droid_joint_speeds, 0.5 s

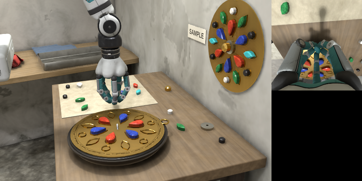R joints 8 29 126 3 25 50, 469 -49 79, 0 3 -100, 48 -87 -2, 23, tips 0 -20 146, 18 -5 147, 12 15 147, -12 16 146, -13 -4 146. Torso joints 748. Base. Camera 258 -916 470, 30 88 -38, 94 -33 -3

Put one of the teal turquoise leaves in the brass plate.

[0.18, 0.04, 0.07, -0.23, -0.10, 0.47, 0.95, 0.000, 0.000, 0.000, 0.000, 0.000, 0.000, 0.000, 0.000, 0.000, 0.000, 0.000, 0.000, 0.000, 0.000, 0.000, 0.000, 0.000, 0.000, 0.000]
